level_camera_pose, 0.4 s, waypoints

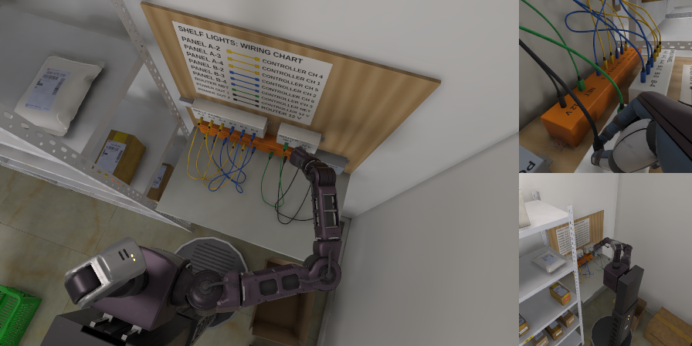R 164 909 383, 36 70 61, -92 16 35, 0, tips 10 30 105, 13 49 106, 6 37 54, -8 36 48, -18 35 44. Base. Camera 1977, 1 94 33, 100 -1 0
R541727346536570561408516535000t500500500i500500500m500500500r500500500l500500500 B500500500

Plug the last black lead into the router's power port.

R541727346534571562407517531000t504516495i503484493m500501499r499500499l500500499
